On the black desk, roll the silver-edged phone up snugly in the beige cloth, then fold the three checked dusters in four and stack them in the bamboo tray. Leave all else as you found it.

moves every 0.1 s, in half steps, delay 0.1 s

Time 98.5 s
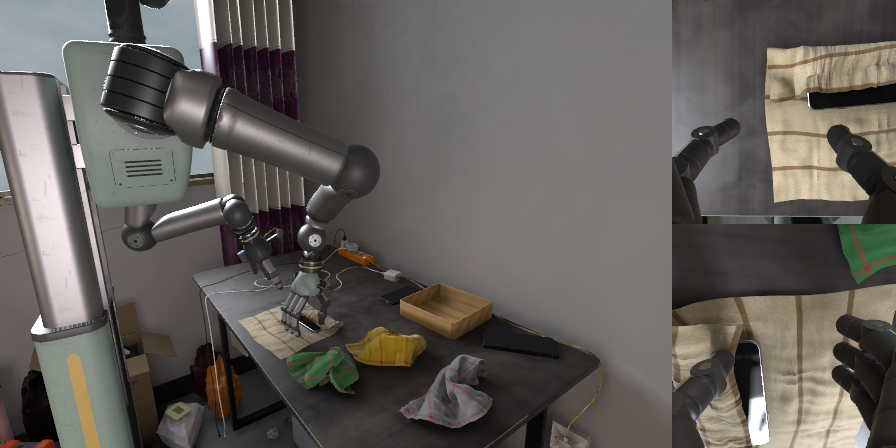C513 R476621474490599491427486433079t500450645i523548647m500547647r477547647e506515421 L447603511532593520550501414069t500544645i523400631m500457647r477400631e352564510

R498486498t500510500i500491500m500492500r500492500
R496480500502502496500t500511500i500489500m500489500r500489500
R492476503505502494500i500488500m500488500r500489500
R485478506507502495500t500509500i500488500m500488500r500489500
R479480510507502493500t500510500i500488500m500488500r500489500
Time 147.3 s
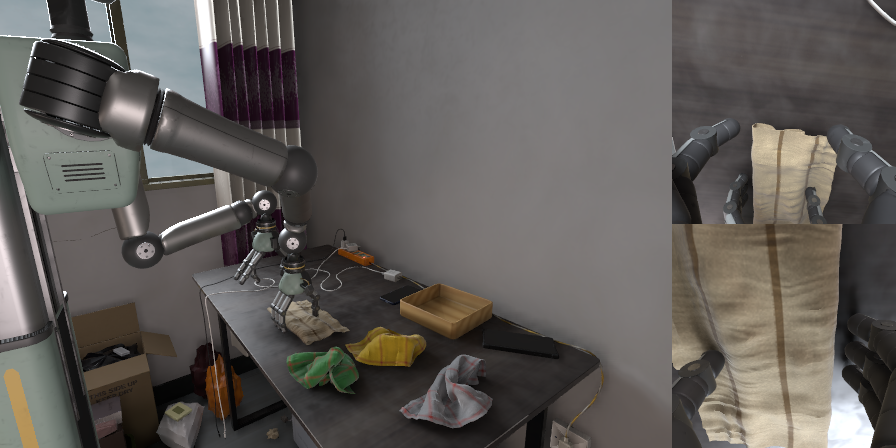C513 R468626491501600500419500441096t500442645i523556646m500557647r477556647e476515430 L442605526499600500582501558069t500544645i523398629m500457647r477397629e369567480

R500504498
Rm500499500
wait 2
Rt500503500i500497500m500497500r500497500
Rt500506500i500493500m500494500r500494500
Rt500510500i500490500m500491500r500491500
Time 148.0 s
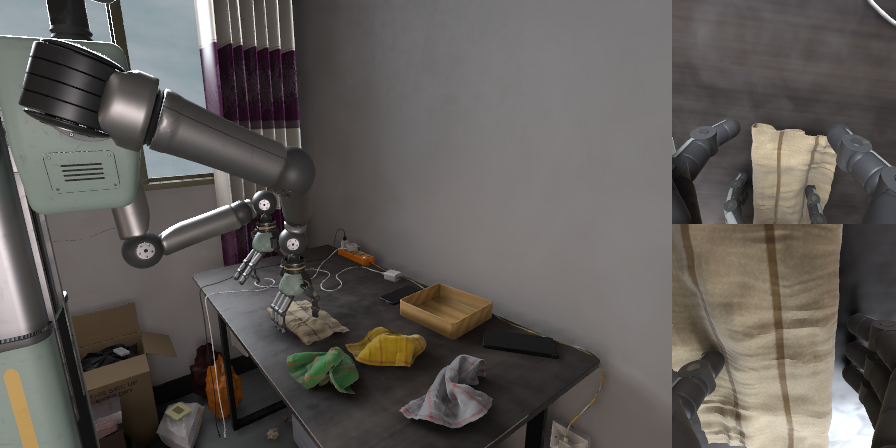C513 R468626491500600500419500441094t500444645i523555646m500556646r477555646e476516430 L442605526499600500582501558069t500544645i523398629m500457647r477397629e369567480

Rt500511500i500488500m500488500r500488500
Ri500487500m500487500r500487500
Rt500507500i500487500m500487500r500487500
Rt500506500i500488500m500487500r500488500
Rt500507500i500495500m500489500r500489500
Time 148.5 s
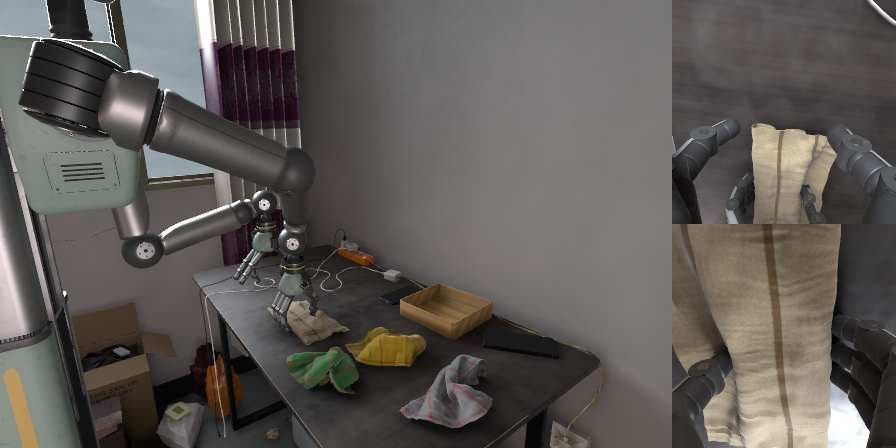C513 R468626491500600500419500441074t500451645i523542646m500542646r477543646e476516430 L442605526499600500582501558069t500544645i523398629m500457647r477397629e369567480

Rt500497500i500495500m500495500r500495500
R502502498i500495500m500500501r500499500
hold
Ri500495500
Ri500495500
Ri500495500
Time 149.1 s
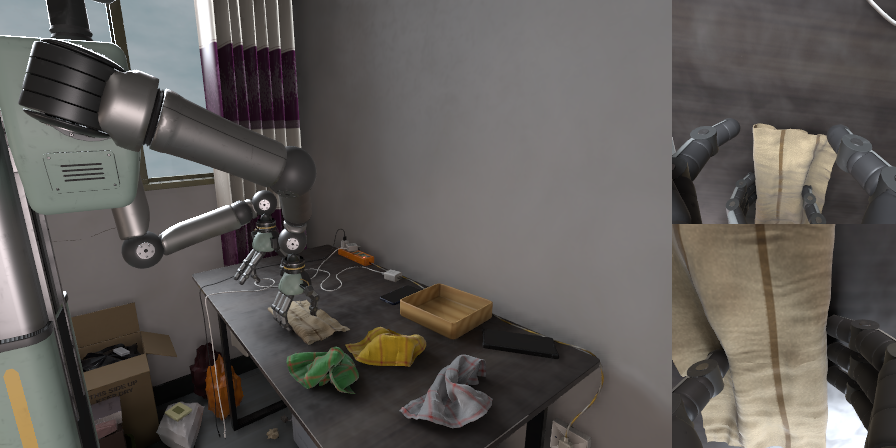C513 R468626491500600500419500441077t500448645i523539647m500542647r477541646e476515430 L442605526499600500582501558069t500544645i523398629m500457647r477397629e369567480

Ri500495500
hold
Ri500495500
Rt500507500i500498500m500498500r500498500
Rt500513500i500496499m500496499r500496500
Rt500517500i500493499m500493499r500493500
hold
R498504496t500516500
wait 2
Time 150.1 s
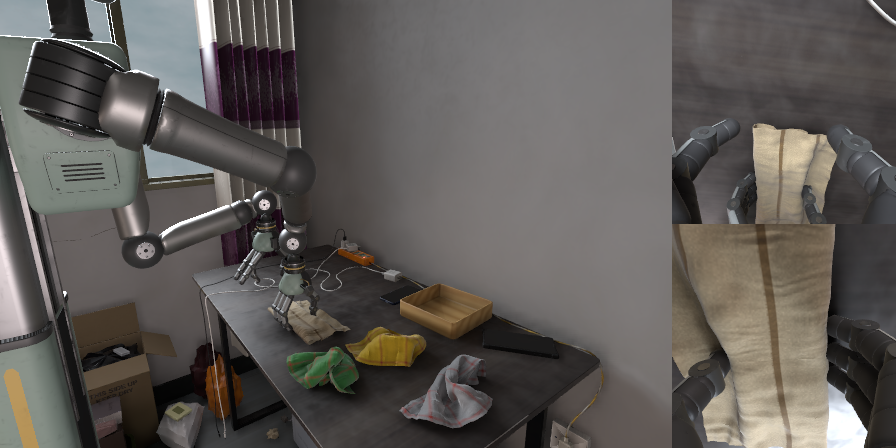C513 R468626491500600500419500441073t500449645i523539646m500540646r477541647e476515430 L442605526499600500582501558069t500544645i523398629m500457647r477397629e369567480

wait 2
R498496498
R498494496
R500490498
R500486498i500491499
R498486498
R498488498
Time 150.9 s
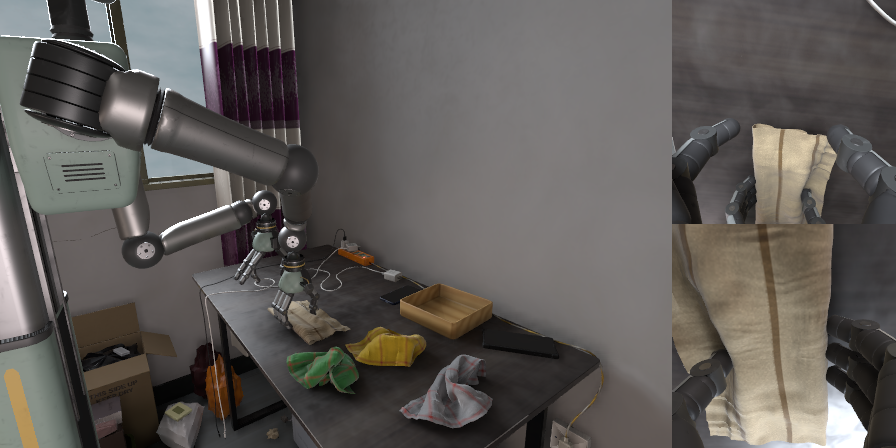C513 R468624491501600500419500441070t500452645i523539647m500540646r477541647e477514429 L442605526499600500582501558069t500544645i523398629m500457647r477397629e369567480

Rt500514499m500494500r500493499
R500496498t500513499i500491500m500494500r500492499
R498500498t500511498i500491499m500492499r500491499
R498498498t500510498i500491499m500491499r500491499
R498498498t500507499i500493500r500493500
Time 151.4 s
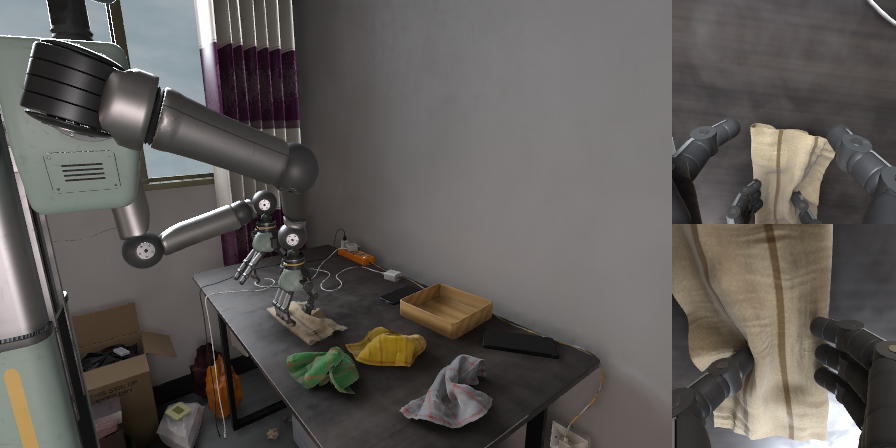C513 R468623491501600500419500441042t500470643i523526645m500529645r477529646e478514429 L442605526499600500582501558069t500544645i523398629m500457647r477397629e369567480

Rt500503500i500495500m500495500r500495500
Rt500500501i500497501m500497501
hold
Rt500499501i500498501r500499501
Rt500499501m500499500r500499501
hold
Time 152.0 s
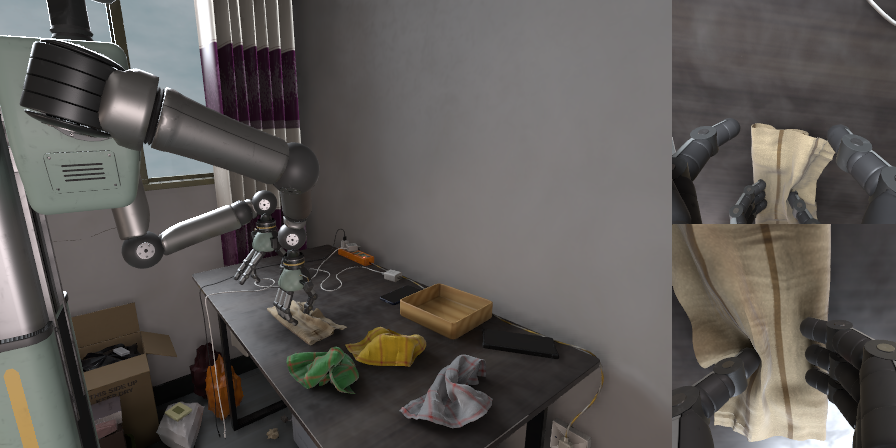C513 R468623491501600500419500441035t500471644i523521646m500524646r477524646e478514429 L442605526499600500582501558069t500544645i523398629m500457647r477397629e369567480

Rm500499500r500499500
Ri500499500r500499500
Rt500497501i500504501m500503501r500503501
R500500498502500500500t500485502i500518502m500516502r500516502 L498498500
Rt500474501i500533501m500529501r500529501 L496498500
R498498498t500474499i500532499m500529499r500529499 L496498502
Ri500526497r500521498 L494498503
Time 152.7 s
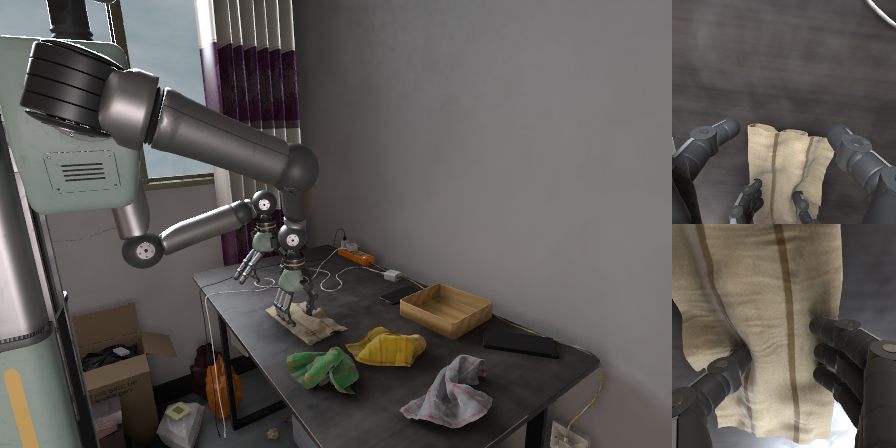C513 R468623491500600501419501441069t500456647i523540649m500542648r477542649e478514428 L442605527499600500582501558069t500544645i523398629m500457647r477397629e369567480

Ri500512498 L493496505
Ri500504499 L491496505
L491496505
R500498498m500501500 L489498507
L489496507
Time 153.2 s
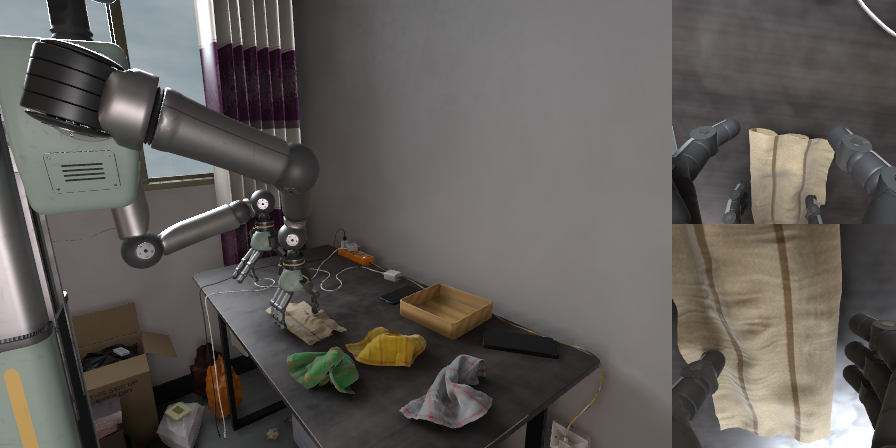C513 R468623491500600501419501441096t500443645i523557646m500556646r477557647e478514428 L440605528499600500582501558069t500544645i523398629m500457647r477397629e369567479

R500498500 L489496509
L489496509
L489496509
L487496507
L487496509
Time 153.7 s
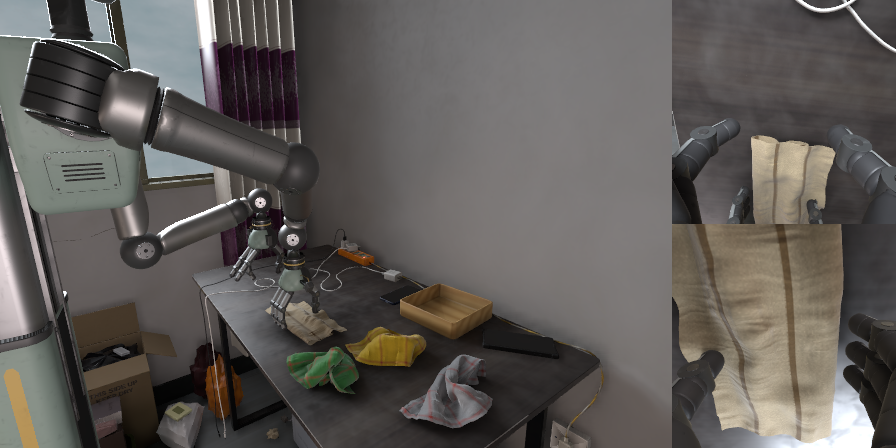C513 R468623491500600501419501441097t500442645i523557646m500557646r477557647e478514428 L437604531499600500582501558069t500544645i523398629m500457647r477397629e368567479

L487496509
R500500498 L489496509
R500502498 L489498509
R500504498 L489496509
L489496507
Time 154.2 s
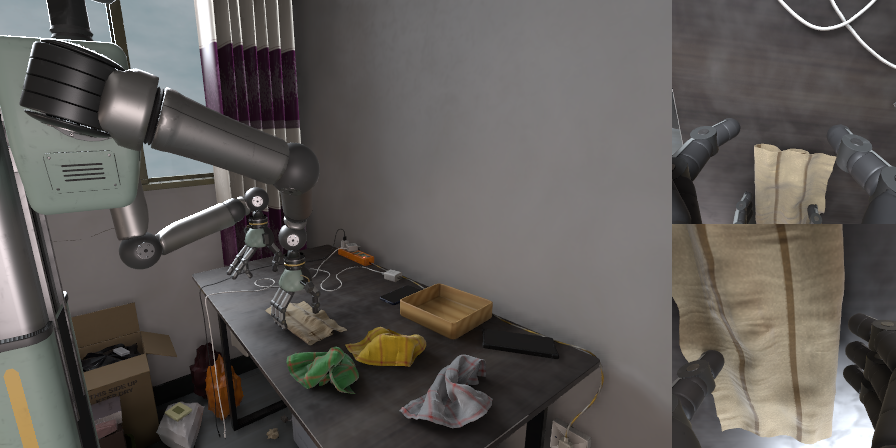C513 R468624491500600501419501441097t500442645i523557646m500557646r477557647e478514428 L434604534499600500582501558069t500544645i523398629m500457647r477397629e368567478

R498502500 L489496507
R498504500 L491496507
R500504498 L491496505
R500502498 L493498505e495502507
R498502498 L494498503e493502509
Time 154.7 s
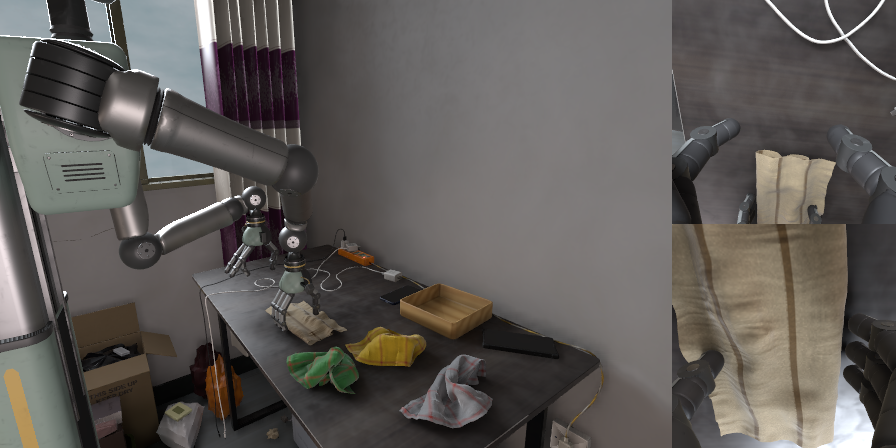C513 R468625491500600501419501441097t500442645i523557646m500557646r477557647e477515429 L432603536499600500582501558069t500544645i523398629m500457647r477397629e368567479

R498504500 L494496503
R498504500
R498502498 L496498502
R500502498
R500500498
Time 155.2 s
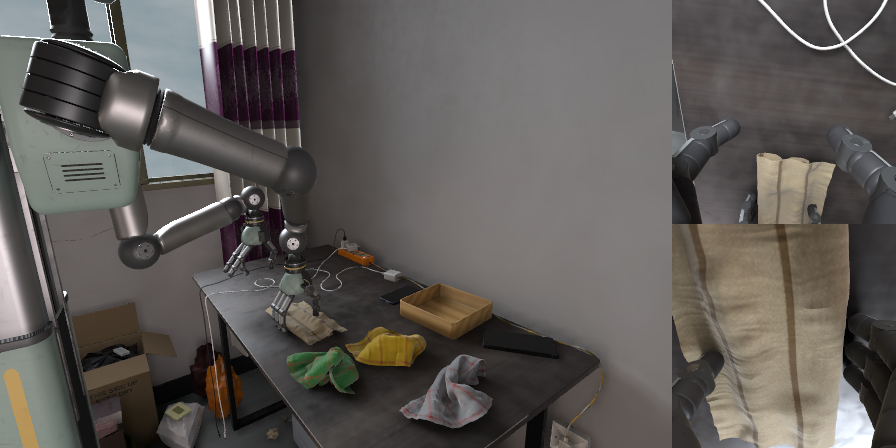C513 R468626491500600501419501441097t500442645i523557646m500557646r477557647e477516429 L430603537499600500582501558069t500544645i523398629m500457647r477397629e367567479

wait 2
Ri500499500m500499500r500499500
R496500498
R494500495
R494502495
R494502495t500502500i500497500m500497500r500498500
Rt500506500i500494500m500494500r500494500
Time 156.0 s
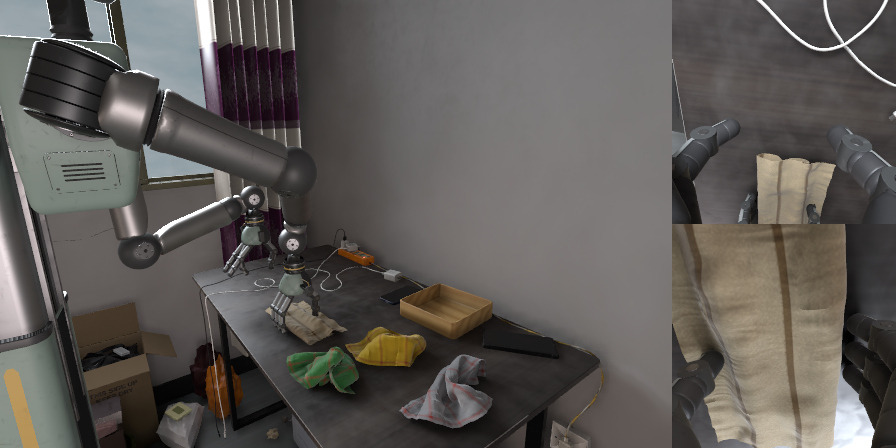C513 R468626491500600500419500441096t500442645i523556646m500556646r477556647e477516429 L430603537499600500582501558069t500544645i523398629m500457647r477397629e367567479

Rt500509500i500491500m500491500r500491500
Rt500511500i500489500m500489500r500489500
Rt500510500i500493500m500494500r500494500
Ri500494500m500494500r500494500
Rt500498501i500498501m500498501r500499501
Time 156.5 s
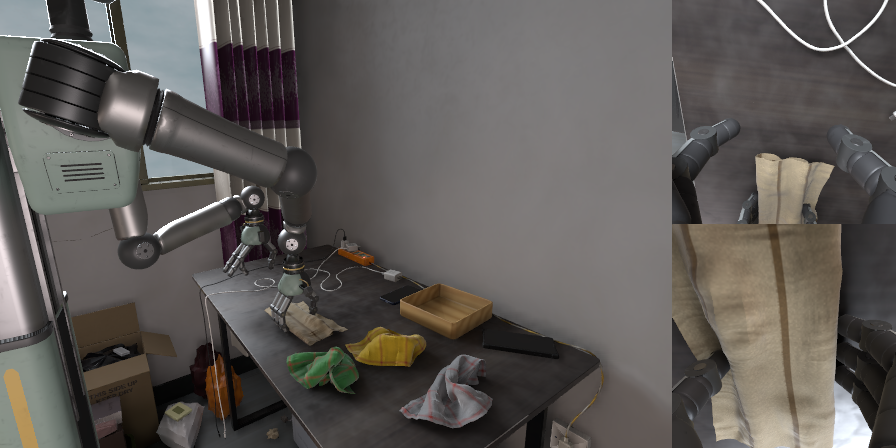C513 R467626491500600500419500441078t500451645i523546646m500547646r477547646e477516429 L430603537499600500582501558069t500544645i523398629m500457647r477397629e367567479

R500500498t500499501i500496501m500496501r500496501
Rt500503500i500494500m500494500r500494500
Rt500505500i500494500m500494500
Rt500506500i500494500m500494500r500494500
Rt500506500i500495500m500494500r500494500
hold
Ri500495500r500494500
Rt500507500
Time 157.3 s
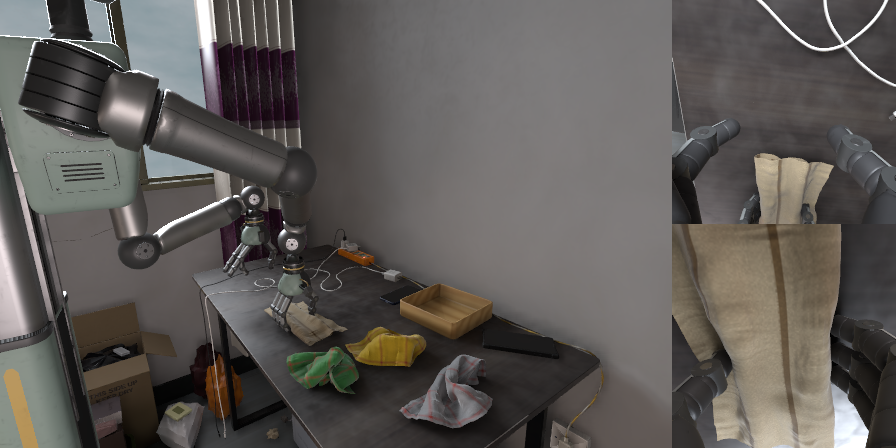C513 R467626491500600500419500441074t500451645i523542646m500543646r477544647e477516429 L430603537499600500582501558069t500544645i523398629m500457647r477397629e367567479

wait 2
R500502498500502500500
R500502500500506500500
R498500502502510498500
R496500504502514498500r500494500
R496500504500518500500
R493500505500524500500
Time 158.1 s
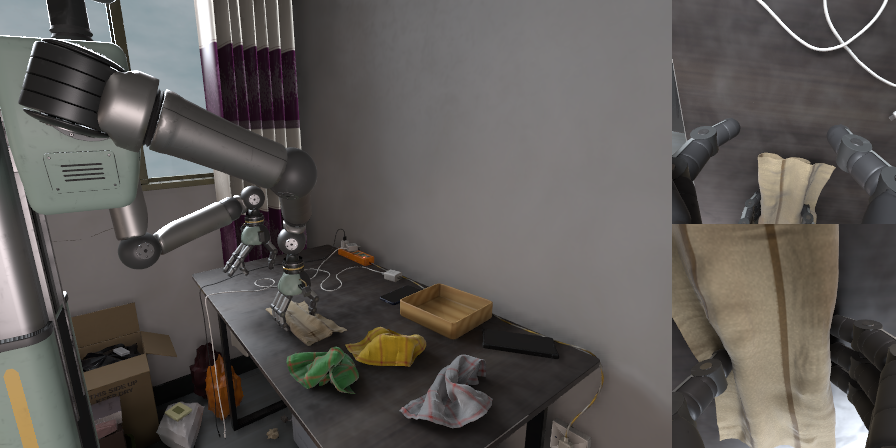C513 R467626491500600500414500448074t500451645i523541646m500542647r477544647e476517429 L431603537499600500582501558069t500544645i523398629m500457647r477397629e367567479

R491500507502530500500
R491500507502530500500m500495500
R491500505500532500500
R493500505500532500500r500494500
R493500505500532500500m500495500
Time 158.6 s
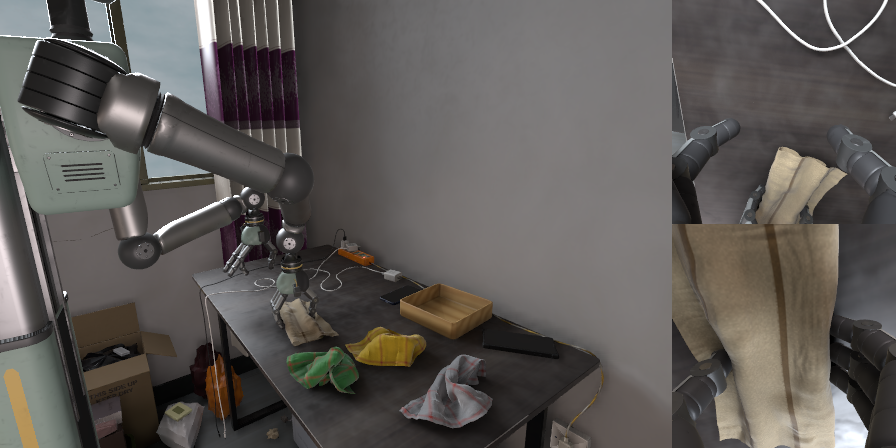C513 R465626493500600500404500473074t500451645i523541646m500542647r477543647e474520429 L431603537499600500582501558069t500544645i523398629m500457647r477397629e367567479

R494500503500532500500
R496500502500530500500i500496500
R496500502500532500500
R496500502500532500500
R496500500500530500500
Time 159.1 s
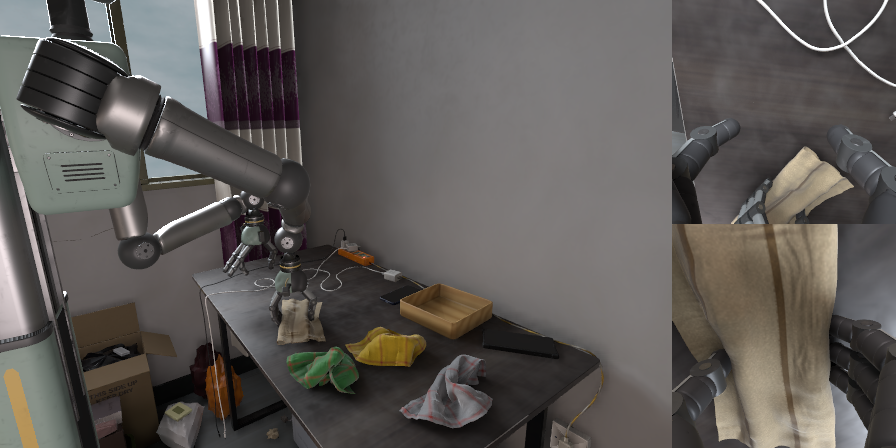C513 R464626495500600500400500503073t500450645i523540646m500542647r477543647e472522429 L430603537499600500582501558069t500544645i523398629m500457647r477397629e367567479

R498500498500530500500
R498500498500532500500
R498500498500532500500
R498500500500532500500
R498500500500532500500
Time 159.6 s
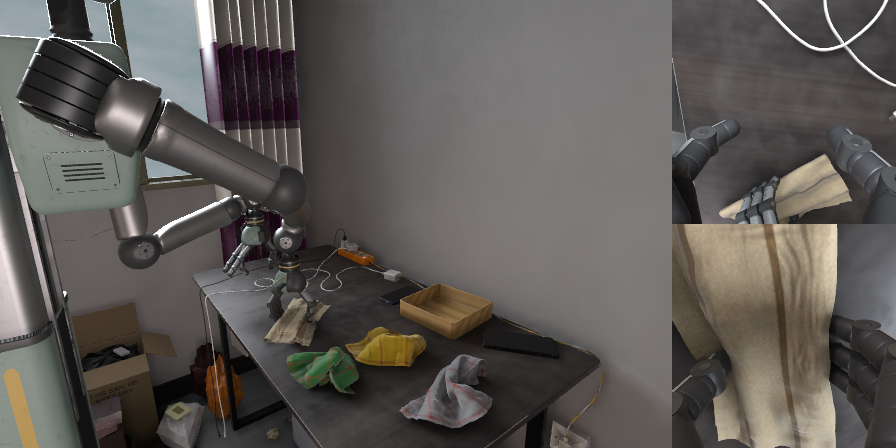C513 R464626495500600500406500535073t500450645i523540647m500542647r477543647e471525429 L430603537499600500582501558069t500544645i523398629m500457647r477397629e367567479

R498500498502532500500
R498500498502532500500
R498500498500530500500
R498500498500530500500
R496500498500532500500
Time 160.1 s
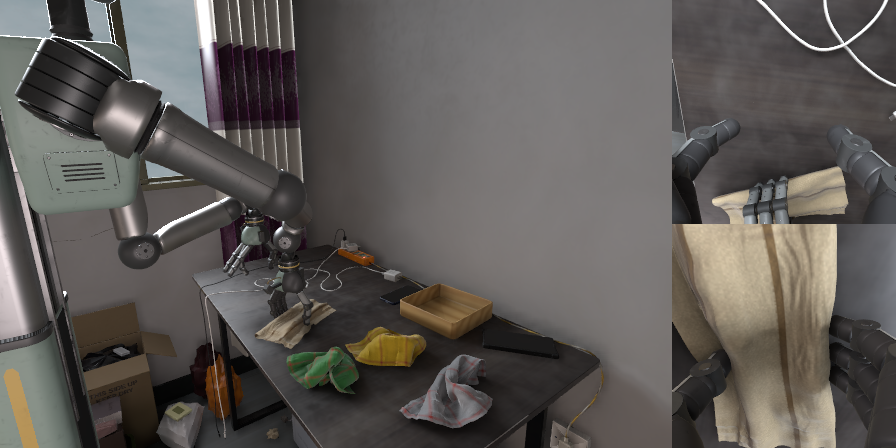C513 R463626495500600500419500558073t500450645i523540647m500541647r477543647e470527427 L430603537499600500582501558069t500544645i523398629m500457647r477397629e367567479

R496500498500532500500
R498502500500530500500
R500500500500530500500
R498500498500532500500
R498500498500532500500
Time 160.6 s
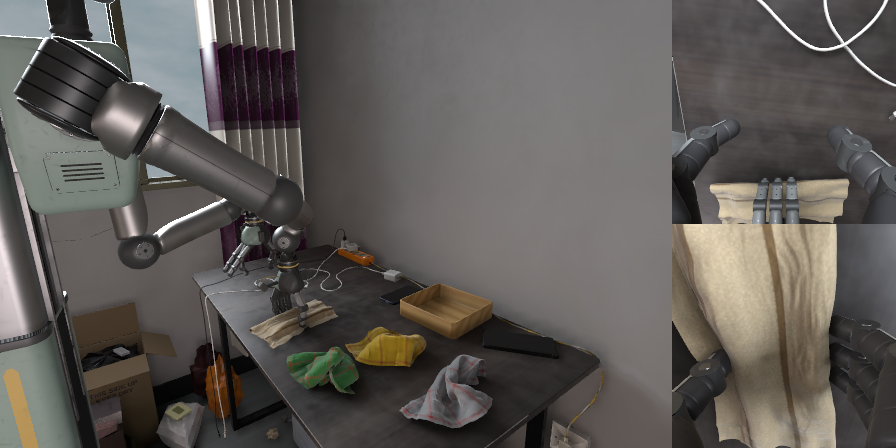C513 R463626495501600500439500579073t500450645i523540647m500541647r477543647e469529427 L430603537499600500582501558069t500544645i523398629m500457647r477397629e367567479

R498502496500532500500
R498502496500532500500
R498500496500532500500
R496500496500532500500
R494500495500532500500
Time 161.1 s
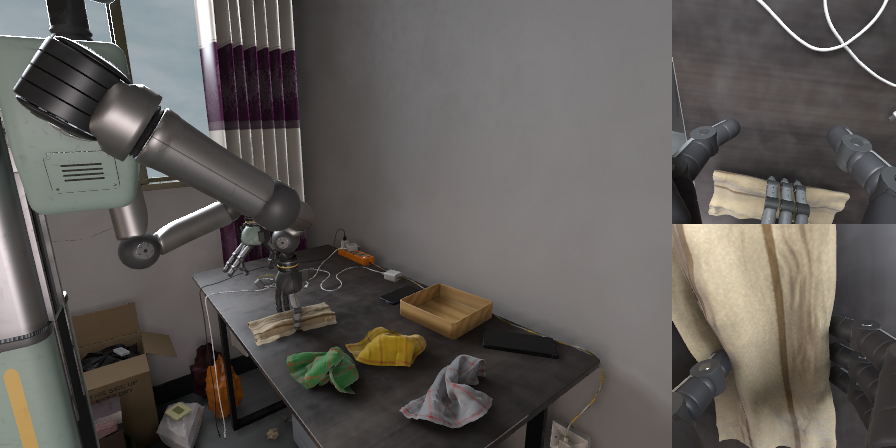C513 R463626495501600500465500594073t500450645i523540647m500541647r477543647e468532426 L430603537499600500582501558069t500544645i523398629m500457647r477397629e367567479

R495500493500530500500
R495500493502530500500
R495500491502532500500
R493500491500532500500
R491500493500532502500
